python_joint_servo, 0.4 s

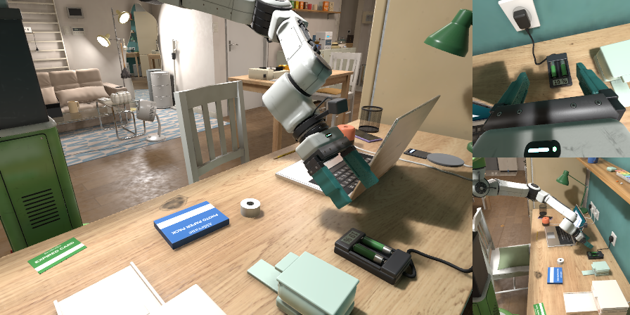R joints 51 76 108 76 -28 -40 107, 336 -688 119, 1 -77 -64, -100 0 -1, 94. Torso joints 475. Camera -132 -889 380, 61 69 -39, 74 -67 -2
arm.servo_j([0.893, 1.319, 1.880, 1.318, -0.489, -0.702, 1.869])
arm.gripper.move(0.094)
torso.move(0.475)

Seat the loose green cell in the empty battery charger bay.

finish()
